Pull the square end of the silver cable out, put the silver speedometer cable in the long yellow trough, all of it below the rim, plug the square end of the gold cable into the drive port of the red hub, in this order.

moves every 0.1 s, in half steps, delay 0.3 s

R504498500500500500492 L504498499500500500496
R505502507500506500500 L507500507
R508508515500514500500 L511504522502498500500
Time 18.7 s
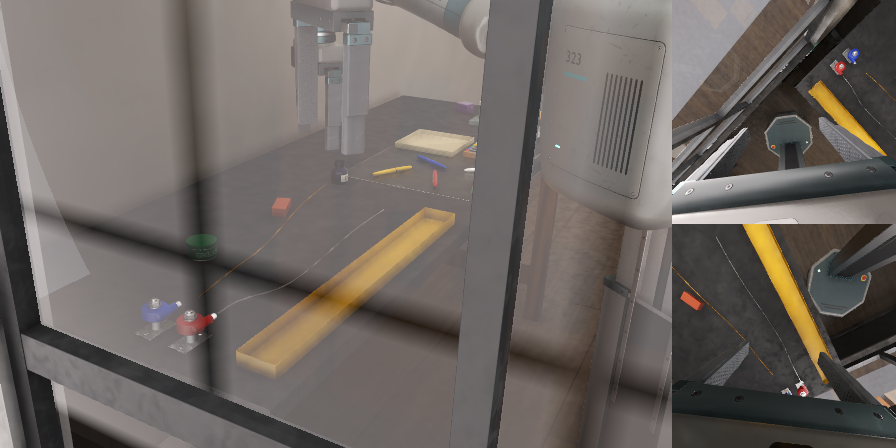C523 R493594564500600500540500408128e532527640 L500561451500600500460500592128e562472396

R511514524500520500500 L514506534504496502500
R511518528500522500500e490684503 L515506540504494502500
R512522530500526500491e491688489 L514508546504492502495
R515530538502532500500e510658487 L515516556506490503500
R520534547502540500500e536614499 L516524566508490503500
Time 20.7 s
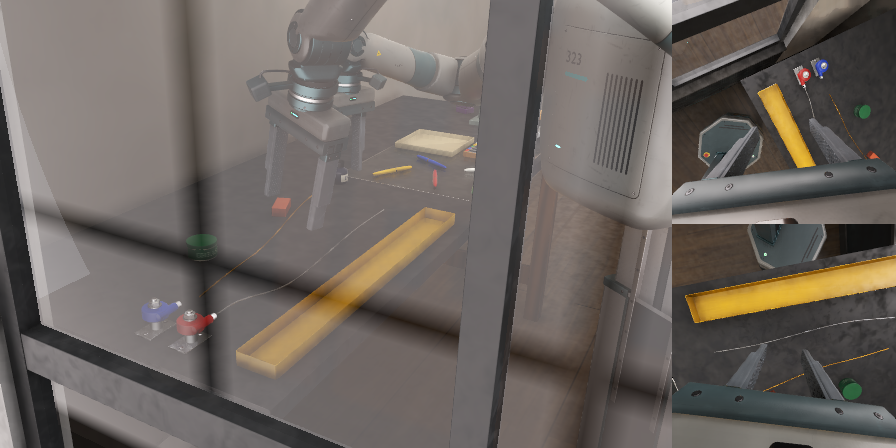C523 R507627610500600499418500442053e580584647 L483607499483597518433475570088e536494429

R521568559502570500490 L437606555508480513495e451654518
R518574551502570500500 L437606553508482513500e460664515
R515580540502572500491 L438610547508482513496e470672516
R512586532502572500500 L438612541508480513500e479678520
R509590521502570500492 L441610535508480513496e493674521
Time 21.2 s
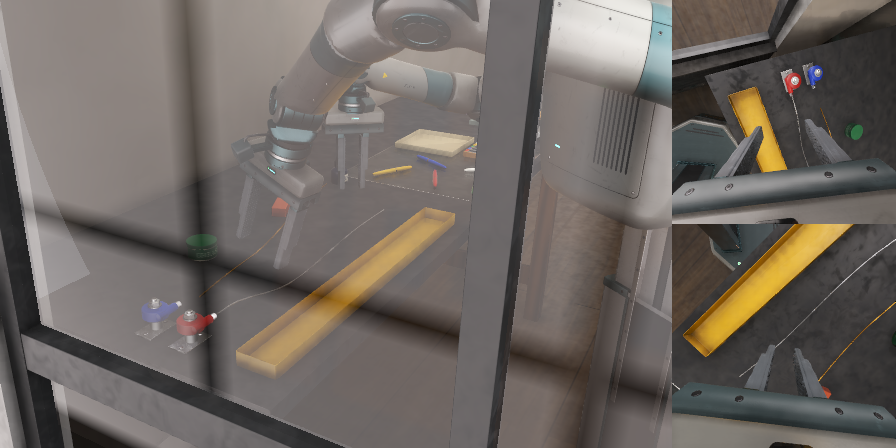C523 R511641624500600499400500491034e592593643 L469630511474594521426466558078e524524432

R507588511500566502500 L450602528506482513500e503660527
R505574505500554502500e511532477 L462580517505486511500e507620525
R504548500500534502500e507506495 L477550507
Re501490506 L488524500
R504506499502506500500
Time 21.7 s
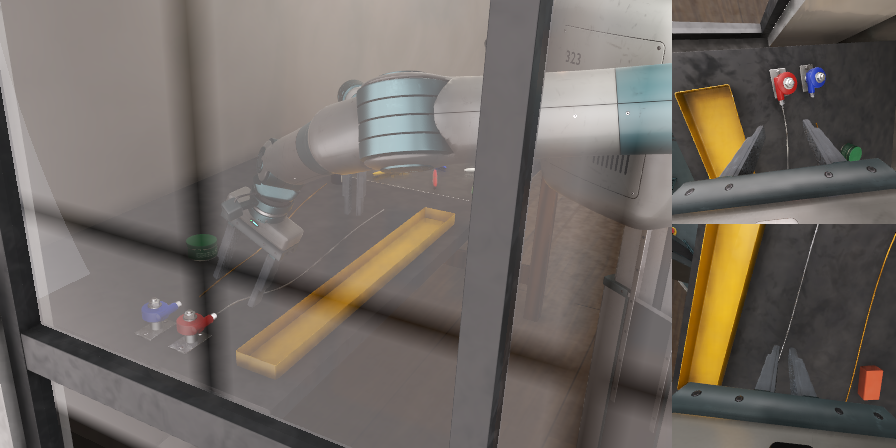C523 R513660629500600499408501539017e597604636 L458652520464591522422458547070e522557437

hold
hold
hold
hold
hold
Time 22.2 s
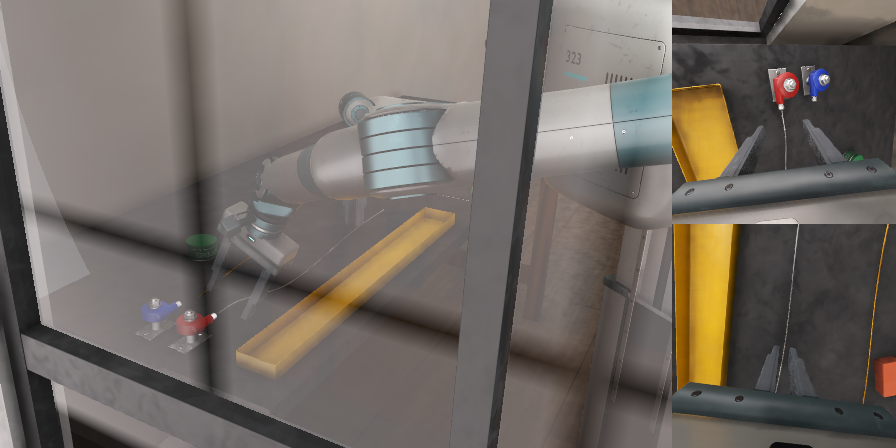C523 R513663628500600500411500546017e597603636 L456655520462590522422456545070e523561438

L504496499
R504494499 L506496497
hold
hold
L504496499
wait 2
R502510500 L498506502500500502460
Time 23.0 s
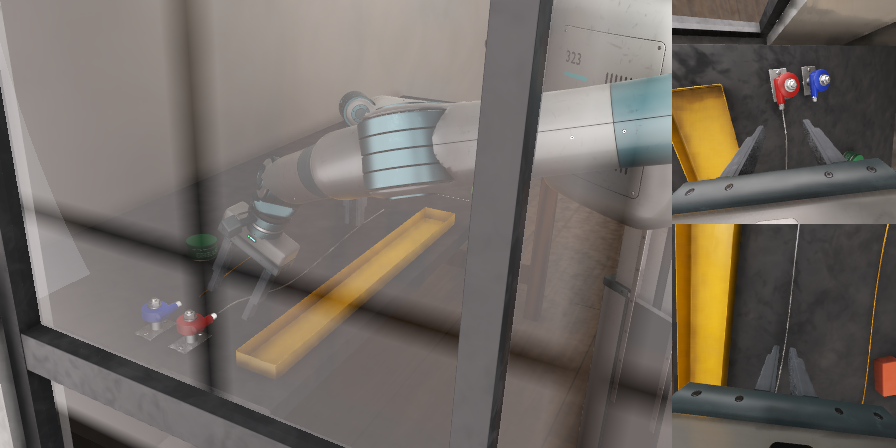C523 R513662628500600500411500546017e598603636 L456655520462590522422456545070e523561437

R502522500 L491516505500500502460e506534513
R502528500 L489522507500500500460e508544517
R502526498 L491520505500500500485e508544515
R502516498 L496512501
L500504500
hold
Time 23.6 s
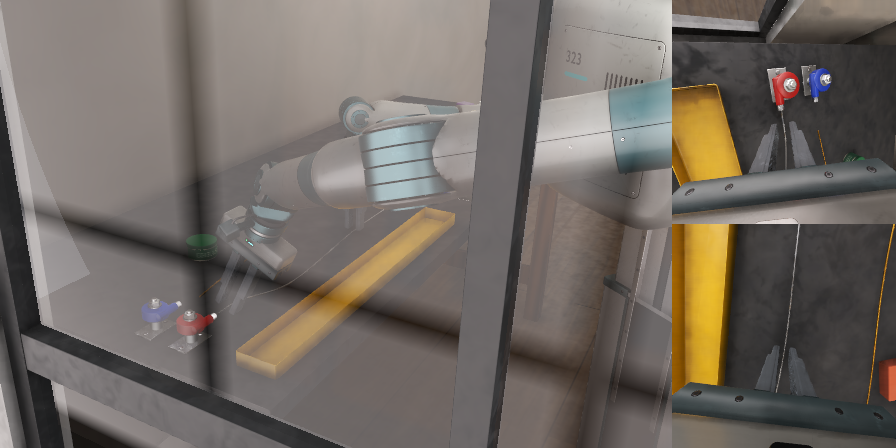C523 R513666629500600500411500546017e598604636 L455658521462590522422456545016e523566439

R504500499500500500483 L502498498500500500484
hold
hold
hold
hold
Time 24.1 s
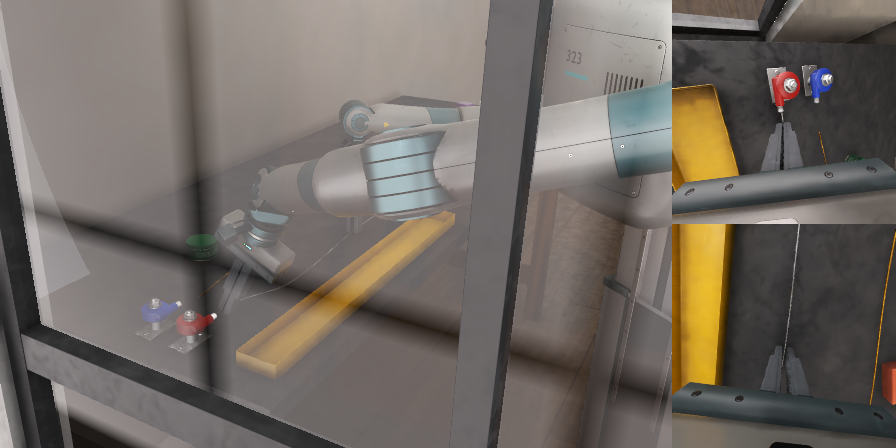C523 R513667628500600500411500546001e598604635 L454659521462590522422456545002e524567439

hold
R509496509 L507498509
R514492520 L514498520
R519488529 L519498529
R520484531 L522496533
R519468529 L520484531
R517448524 L517470526
R512424516 L512450516
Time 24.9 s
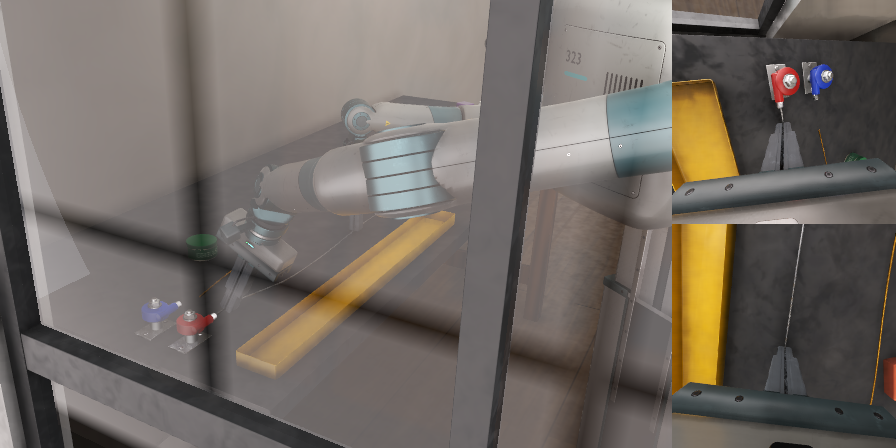C523 R515666632500600500411500546001e601602636 L456659524462590522422457545001e524567442

R509410509 L509440507
R504414502 L506442501
R502428500500500500500 L502450498
R502454498 L502468498
hold
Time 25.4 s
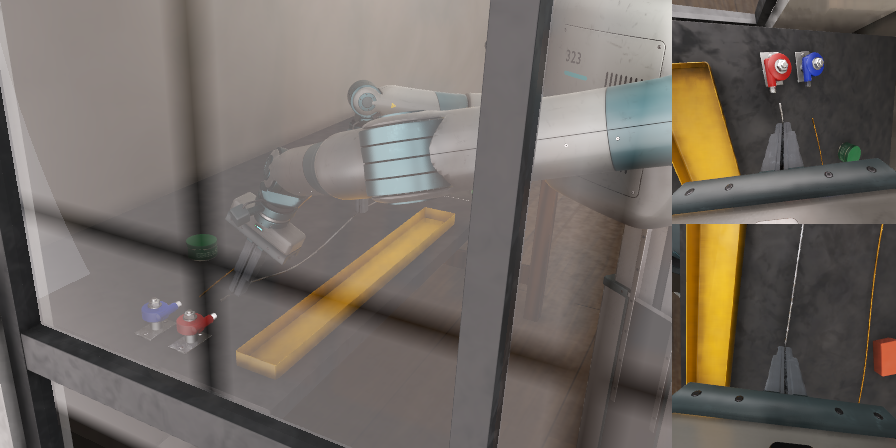C523 R518654636500600500411500546001e602596639 L458651528462590522422456545001e523562442

hold
L504496500
hold
hold
hold
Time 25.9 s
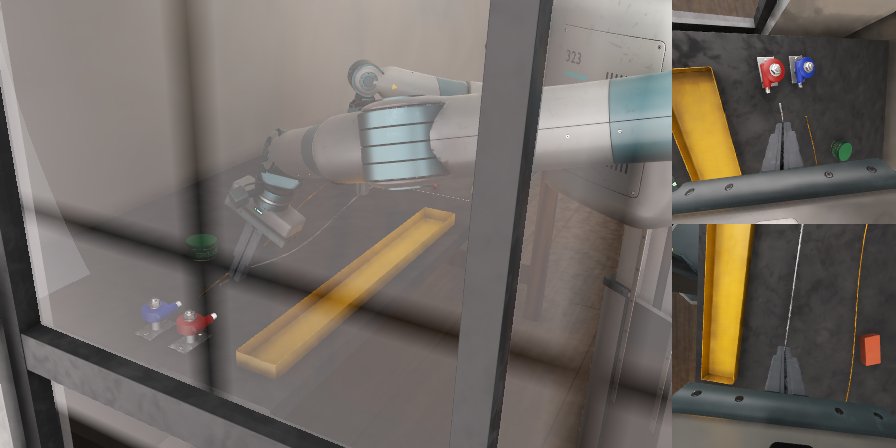C523 R517646636500600500411500546001e601595640 L458646528462590522422456545001e522559441

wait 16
R525496475e515514490 L521498474495500491500
R549496448 L541500449488500480500
R573496418500502500500 L562500421484500470500
R587496404 L574500404480500463500
R592498395 L581500397477500459500
R592504397498502500500 L581506397475500459500
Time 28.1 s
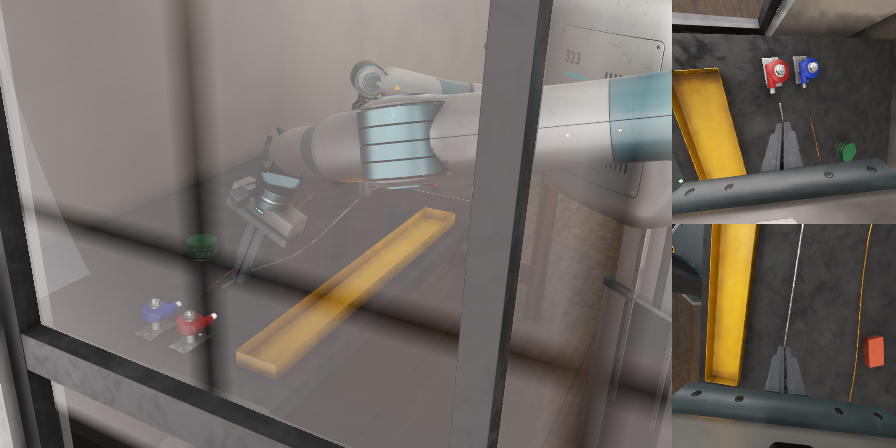C523 R522646631500600500411500546001e606597638 L462647524468593519420463547001e522557438

R580526409498502500500 L571524412478500463500
R565552428 L557548429481500471500
R542572455e544536455 L538570456488500480500
R521582476 L519578478
R509576493 L507572493
